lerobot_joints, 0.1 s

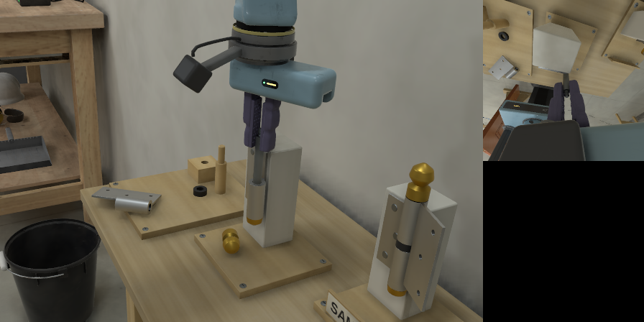R joints 16 33 15 86 -30 73 -47, 608 -62 151, 0 0 -100, 46 -89 0, 9. Torso joints 460. Camera 332 -520 371, 44 79 -43, 88 -47 5
{"j1.pos": 16.4, "j2.pos": 32.9, "j3.pos": 15.5, "j4.pos": 86.5, "j5.pos": -29.8, "j6.pos": 72.9, "j7.pos": -46.8, "grip.pos": 12, "t1.pos": 459.6}

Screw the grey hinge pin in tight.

{"j1.pos": 12.1, "j2.pos": 32.5, "j3.pos": 9.0, "j4.pos": 86.4, "j5.pos": -25.7, "j6.pos": 72.0, "j7.pos": -22.9, "grip.pos": 0, "t1.pos": 459.6}
